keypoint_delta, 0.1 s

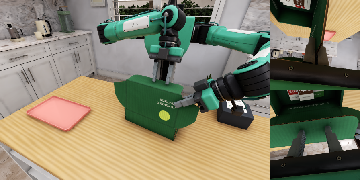R 100 227 434, -13 96 -26, 89 -1 -46, 40. L 152 278 351, -68 64 36, -47 -1 -88, 3. Base. Camera 471, 0 53 85, 100 0 0

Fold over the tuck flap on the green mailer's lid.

R500525499496500503504500500 L500502498503500504498500496 B500500500
